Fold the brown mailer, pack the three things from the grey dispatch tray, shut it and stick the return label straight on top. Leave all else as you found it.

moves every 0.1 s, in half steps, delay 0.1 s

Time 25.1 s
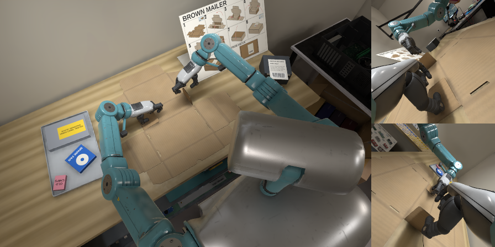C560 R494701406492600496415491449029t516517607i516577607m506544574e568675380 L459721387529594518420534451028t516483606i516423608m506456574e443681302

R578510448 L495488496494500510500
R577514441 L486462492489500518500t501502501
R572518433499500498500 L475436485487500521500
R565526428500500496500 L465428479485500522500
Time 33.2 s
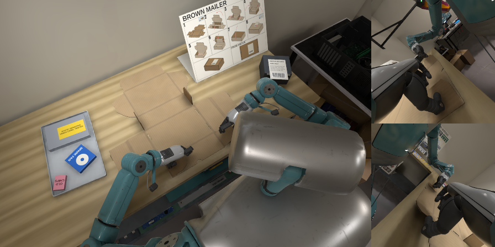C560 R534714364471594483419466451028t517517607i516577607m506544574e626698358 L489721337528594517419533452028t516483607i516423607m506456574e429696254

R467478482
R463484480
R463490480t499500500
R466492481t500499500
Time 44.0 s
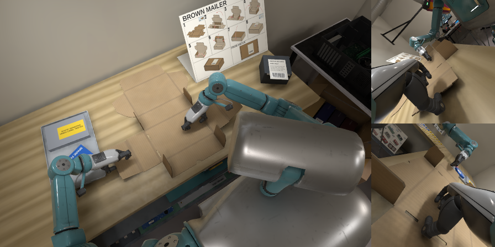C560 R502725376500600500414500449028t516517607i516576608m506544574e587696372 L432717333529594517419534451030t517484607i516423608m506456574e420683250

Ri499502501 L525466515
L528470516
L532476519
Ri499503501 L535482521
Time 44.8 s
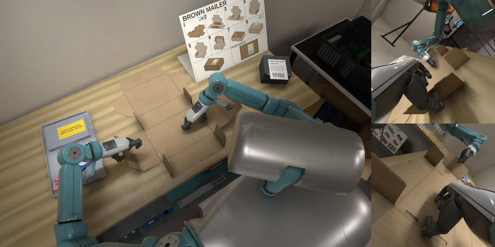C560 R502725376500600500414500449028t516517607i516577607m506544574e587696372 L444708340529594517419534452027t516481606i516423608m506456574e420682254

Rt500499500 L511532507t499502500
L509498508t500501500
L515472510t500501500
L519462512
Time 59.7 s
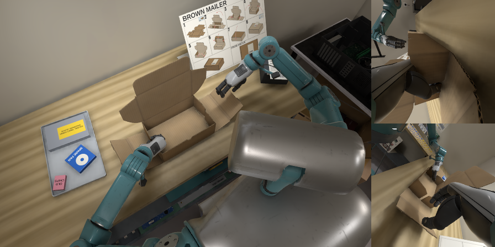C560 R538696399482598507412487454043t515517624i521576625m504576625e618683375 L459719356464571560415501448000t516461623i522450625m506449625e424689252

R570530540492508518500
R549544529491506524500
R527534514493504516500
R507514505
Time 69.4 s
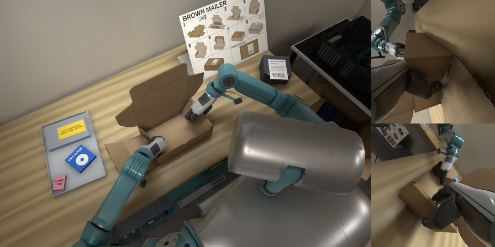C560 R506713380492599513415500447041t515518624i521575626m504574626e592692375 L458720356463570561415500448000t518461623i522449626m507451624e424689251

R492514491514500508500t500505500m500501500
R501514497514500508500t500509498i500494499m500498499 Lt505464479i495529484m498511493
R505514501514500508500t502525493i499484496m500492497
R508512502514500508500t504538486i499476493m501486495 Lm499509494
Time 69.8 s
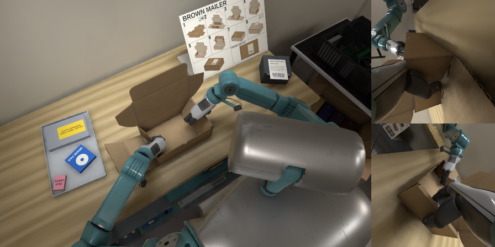C560 R504715379486596523415500447036t515521624i521573625m504571625e594694373 L458720356463570561415500448000t518461623i522449626m505451624e424689251

R508508502511498507500t505539484i499476492m501487495 Lm500504498
R506506499509498508500t505534485m500490497
R504506500512500509500t503526489i500486495m500493499 Lm499508495
R504506500511500507500i500485495m500493499 Lt504464479m500505497
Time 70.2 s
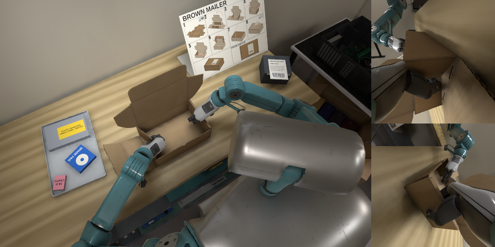C560 R507716380481593531415500447004t516539620i520558622m504558621e600696372 L458720356463570561415500448000t518461623i522449626m504451624e424689251

R505508501507498505500t503525489i499483494m500491498
R504510502t503526488i498481493m500489496 Lm499507496
R502512503502500499500t503527487i499479491m500487495 Lt504464480m500505498
Rm501487494 Lm500503498
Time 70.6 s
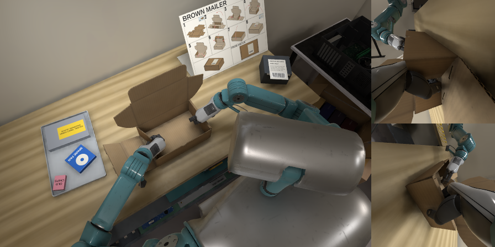C560 R507716379477591535416499446003t515540621i517558623m504558623e603696370 L458720356463570561415500448000t518461623i522449626m504451624e424689251

R501510506
hold
hold
Rm501487493 L500508496
L491508489
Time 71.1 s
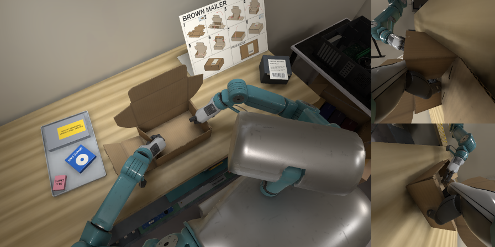C560 R507716379477591536416500446003t514540621i516557623m504558623e603696370 L458720356463570561415500448000t518461623i522449626m504451624e424689251

L487508485t503464480
Rt504527487m500486493 L485508486
L485508486
L486508487
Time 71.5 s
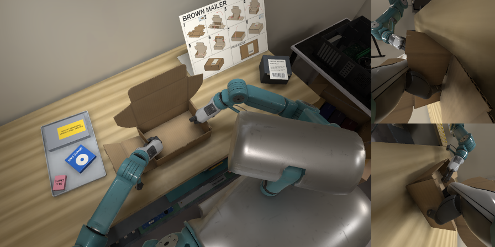C560 R507716379477591535416500446003t514540621i517558623m504558623e603696370 L455720353463571560415500448000t517461623i522449626m504449625e422687248

Rt504527487m502485492 L491510492
hold
Lt504464480i495527485m501507497
Rt503526487m500484491
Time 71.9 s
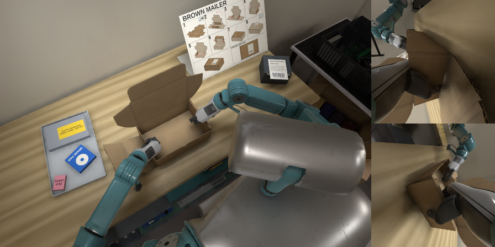C560 R507716379477591535416500446003t515540622i517557623m506558623e603696370 L454719352462572559415499447000t516461623i522450626m504449625e422686247

hold
Rt502521491i503485494m498485491 L498508497t502480492i497514494m500504498
Rt500514495i502491497m497487493 L498504497t501500500i499500500m499500500
Rt500509497i502494498m498490495 L498502497t500501500i501499500m500499500
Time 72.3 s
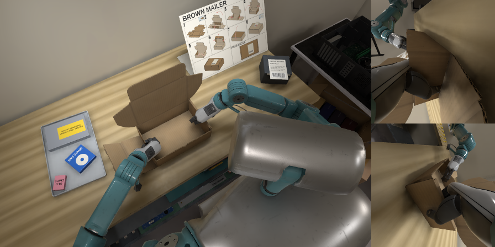C560 R507716379477591535416499446003t515539622i520557624m505557623e602696370 L454719352462572559415499447000t515462624i518449626m504448625e422686247

Rt500506499i501497499m500493497 L499500498t501501500i504499501m500498500
Rt500505499i501498499m500494498 L500500500t501500499i502498500m500498499
Rt501504499m500496498 L500498500t501501499i502493501m500497500
Rt501503499i500498500m500496499 L500496500496502498500t500507499i501490498m500491500
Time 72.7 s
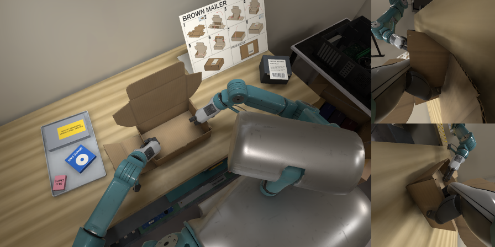C560 R507716379477591536416500446005t514538623i522558624m504557623e603696370 L453719352463571560415500447003t515465624i521448626m503446625e421685247

Ri499499500m500497499 L499494503485504490500t500514500i500481500m500486500
Rt502503499 L499492505477504484500t500518500i499482499m500484500
Ri500498499m500496499 L497490506472502484500t500513501i499485501m501485501
Rt502503500 L497482499471500482500t500506501i499493500
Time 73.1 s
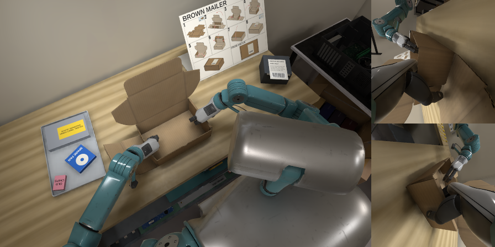C560 R507716380477591536416500447006t514537623i521559624m504558623e603696370 L453718352470580551414500449034t515479624i522429625m503431625e420682250

Ri500498500 L498470489471500482500t500501501
Ri500499500m500497499 L507470473469500483500
Rt501504499 L523480456467500482500
Ri500498500 L532492463469500483500
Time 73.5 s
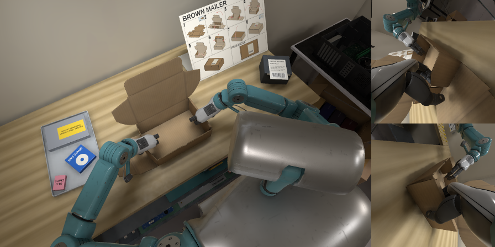C560 R507716380477591536415500447006t515537624i521558624m504557623e603696370 L455713347481593533414500449043t515483625i521425625m504424626e418678255

L529496490473500486500
L526500513479500487500
Rt501505499m500496500 L525500520486500492500
Rm500496499 L520500514491500496500
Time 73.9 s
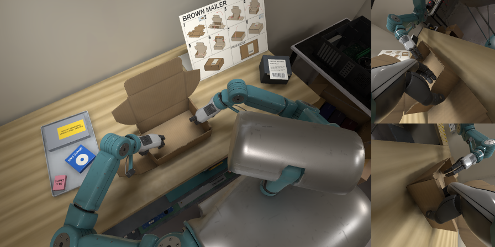C560 R507717380477591536415500447006t515537623i521558625m504557623e603696370 L461712345491598516414500449043t515483625i521425625m504424626e419678261

L508496507494500497500
L492484502
L477466500
L466448501
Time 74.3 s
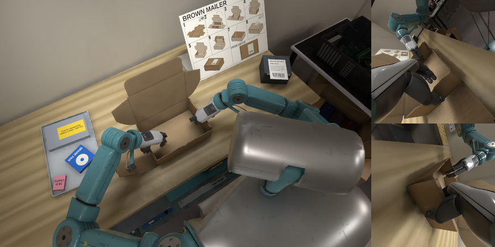C560 R507717380477591536415500447006t515537624i521558625m504557624e603696370 L462710346493599512414500449043t515483625i521425625m504424626e419677266

L463438500
L487444517499500498500
L528466544494500494500
L559484565493500492500
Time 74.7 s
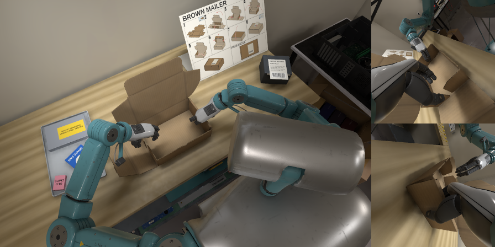C560 R507716380478591536415500447006t515537624i521558625m504557624e603696370 L458698348494599512414501449043t515483625i521425625m504424626e418672267

L569490571493500492500
L570490568493500492500
L568490569493500492500e544488581
L570494568493500492500e547486577
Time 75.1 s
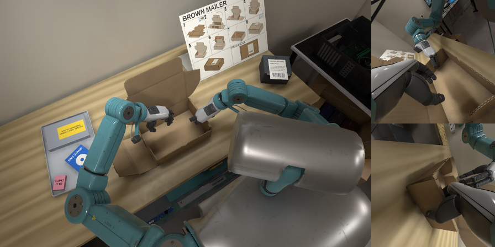C560 R507717380478591536415500447005t515537624i521558625m504557624e603696370 L472696362500600506414503449043t515483625i521425625m504424626e425672285

L570496568496500493500
L571500567499500494500
L573504566
L562516554
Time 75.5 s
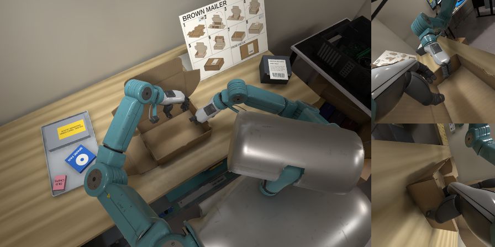C560 R507717380478591536415500447005t515537624i521558625m504557624e603697370 L487695377505600502414505449043t515483625i521425625m504424626e436670301

L541528534
Rt502506498i499497499m501495499 L519526517
L506514506
hold
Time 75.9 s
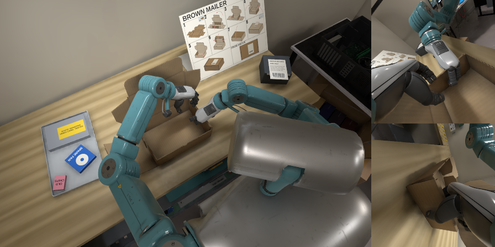C560 R507717380478591536415500447005t515537624i521558625m504557624e603697370 L494700383505600502414505449043t515483625i521425625m504424626e444670309

L500502500500500500500
hold
L501502502
L505504504
L507506505
L506514503
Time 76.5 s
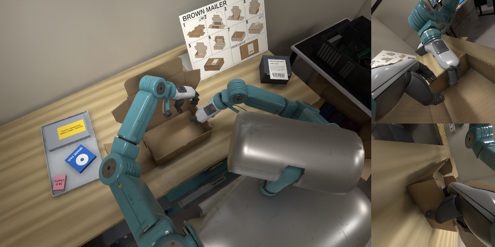C560 R507717380477591536415500447005t515537624i521557625m505557624e603697370 L495700384505600503414506449043t515483625i521425625m504424626e445671309

L501520502
L497524499m500499500
L495530499
L494534497
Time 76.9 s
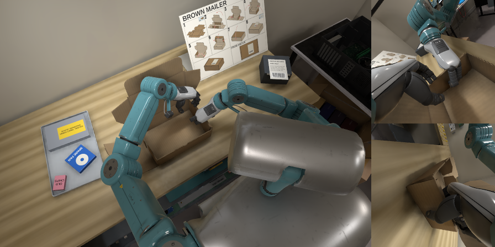C560 R507717380477591536415500447005t515537624i521558625m505557625e603697370 L496701384506600504414507449042t515483625i521425625m504426625e446672309

L494538497m499498501
L494540497m499498501
L494542497
Li501500501m500497501
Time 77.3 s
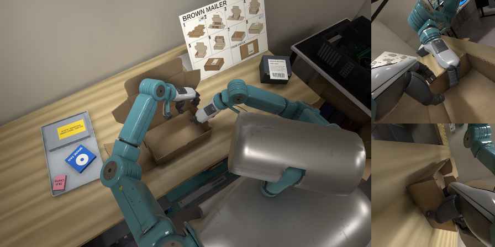C560 R507717380478591536415500447005t515537624i521558625m505557625e603697370 L496702384508600505414510449043t515483625i521424625m504425625e445673308

Lm500497501
hold
Lm499497502
Li501501502m499497502
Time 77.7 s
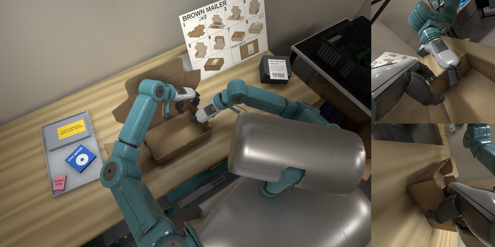C560 R507717380478591536415500447005t515537624i521558625m505557625e603697370 L496702384509599506414511449043t515483625i521423625m504425625e445673308

hold
hold
L496534498m500497501
L496526498i500504500m500498500
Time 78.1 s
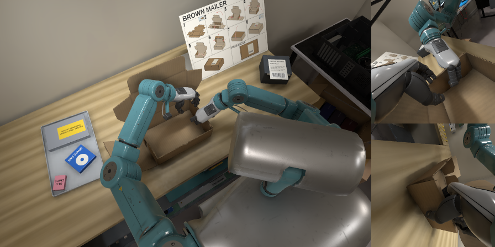C560 R507717380478591536415500447005t515536624i521557625m505556625e603697370 L496702384509599506414511449045t515483625i521422626m504424626e445673308

L497514499
L499502498i500505500
L499488498m500498500
L492472493i500504500
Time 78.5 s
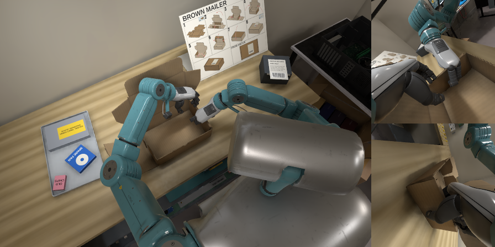C560 R507717380478591536415500447005t515537624i521557625m505556625e603697370 L495701384507600504414508449044t515482625i521423626m504424626e445672308

L466464469m500501500e464480477
L440466440i500499500m500502500
L423476427501500502500i500498500
L420486426504500502500
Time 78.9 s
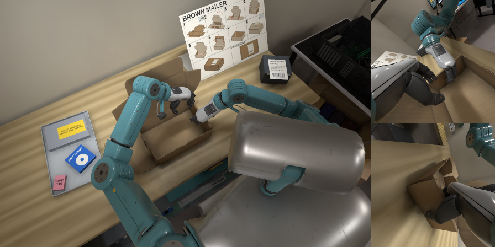C560 R507717380478591536415500447005t515536624i521557625m505556625e603696370 L489695377505600503414506449043t515482625i521426626m504423626e438669304

L417498428504500502500i500499499
L413504430506500503500
L411508431508500502500
L413508430508502502500
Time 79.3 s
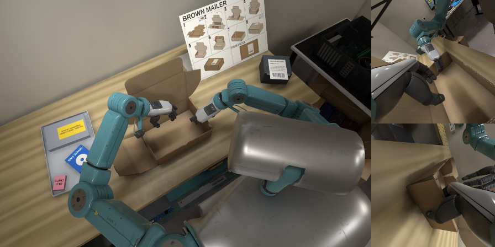C560 R507717380478591536415500447005t515536624i521557625m505556625e603696370 L471693362503600507414506449043t515483625i521425625m504424626e425671287

L414508432507502505500e461496405
L412508433507500505500e466490406
L412506436505496501500e475490406
L408506438503494498500e482488409
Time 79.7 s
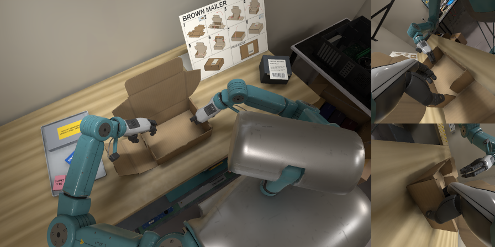C560 R507717380478591536415500447005t515536624i521557625m505556625e603696370 L453695348500599514414507450043t515483625i521425625m504424626e417671266

L408504440504492495500
L407506443503490494500
L405504444503488494500
L407508443504488491500
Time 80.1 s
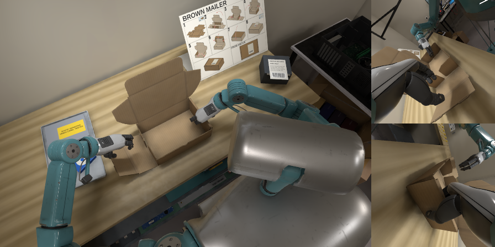C560 R507717380478591536415500447005t515536624i521557625m505556625e603697370 L434696335502598518417512445043t515483625i521425625m504424626e415669247

L418528450512490481500
L436548461518492476500
L462538478513494483500
hold
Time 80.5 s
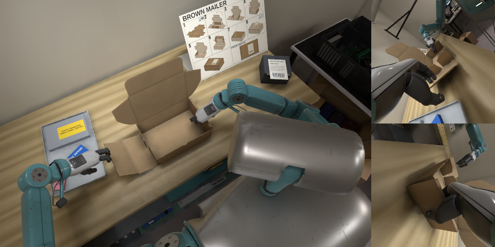C560 R507717380478591536415500447005t515536624i521557625m505556625e603697370 L418701324513595527424527441043t515483625i521425625m504424626e416668234

hold
hold
hold
hold
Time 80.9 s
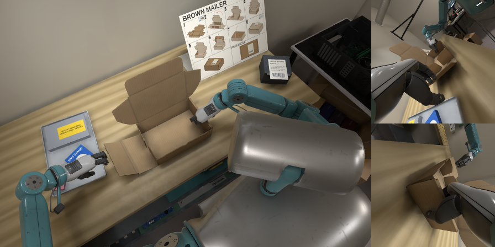C560 R507717380478591536415500447005t515536624i521557625m505556624e603697370 L416702323514595529425530441043t515483625i521425625m504424626e416668233

Rt502510497i500496499m500495497 L490530499507502492500
Rt504522492i500489496m500491495 L482556497513504486500
Rt506534483i499480491m500486492 L488556500511502487500e507526508
Rt506535482i499480490m500486492 L504538507
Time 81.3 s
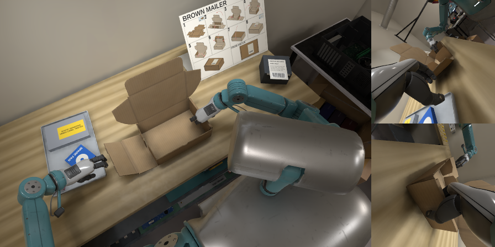C560 R507717380478591536415500447004t515537624i521556625m504556624e603697370 L414709323521592534426538444043t515483625i521425625m504424626e417671234

Ri498480490m501485492 L515518510502500496500
L521506513507502492500
Rm503485492 L533496520521504476500
Rm501484491 L544492528532508460500
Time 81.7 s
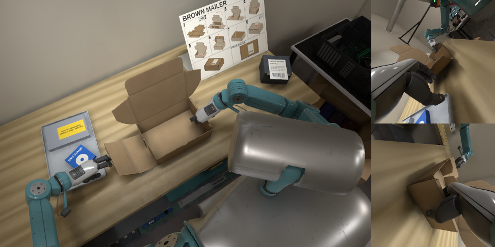C560 R507717380478591536415500447003t515538623i520556624m505556624e603696370 L418712326527588539428545447043t515483625i521425625m504424626e418674235

L551484533524510470500
L553474536509512488500m500500499
L553472536502512499500
L552482534500514500500e498504533
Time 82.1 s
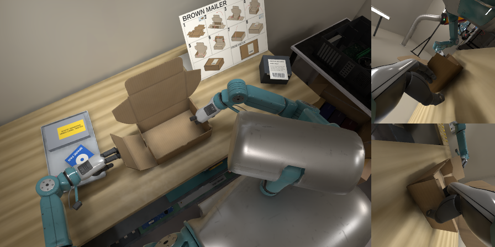C560 R507717380478591536416500446003t515538623i520556624m502555624e603696370 L429708333544576547434564460043t515483625i521425625m504425625e420682240

L549492532505516493500e504512539
L546498531510516485500
Rt506534482i500481491m503483490 L542502529512514481500m501499501
L539502528511512482500
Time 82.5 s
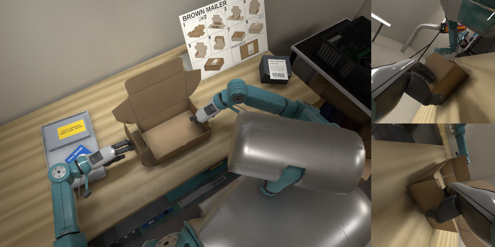C560 R507717380478591536416501446003t515538623i520556624m502555624e603696370 L439706340554570546435570470042t515483625i521426625m504425625e421685248

L538500526507506489500
L539498524504502495500i500498501
L543494519498500504500m499500500
Rm503482489 L545490513491498512500
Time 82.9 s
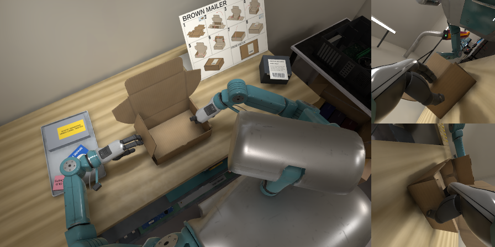C560 R507717380478591536416501446003t514538623i517556624m503555624e603696370 L448705345561564546439575476043t515483625i521425625m505424626e425690254

L543490514487496521500
L541494518486496527500i500495501e481472504
L537502520487496526500i500493501e484474512
L530508520488496523500i500495500
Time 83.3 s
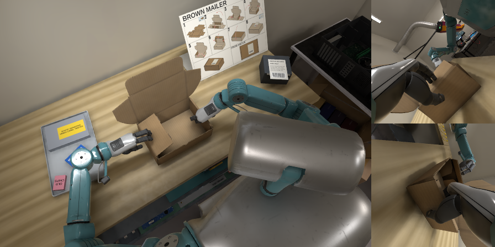C560 R508717380478591536415501447003t514537624i517555624m503555623e603696370 L456703348549577541429563468043t515483625i521425626m504424626e422687254

L522512515488496523500
L519512512486496524500
Rt506535482i503483492m503482488 L514512508484494528500
L511514507482494529500i500501500m501500500
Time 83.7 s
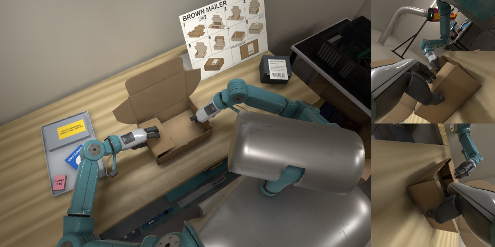C560 R508717380478591536415501447003t514537624i517555624m503555623e603696370 L460705351534587534421547461045t515483625i521421625m504424625e420682257

L508516507483496531500i500502500m501501500
L508518507481496532500i500503500
Ri500484493 L507524505480494533500t500497499i500501500m500500501
L505528504480494533500t500493499i500504500m500501500
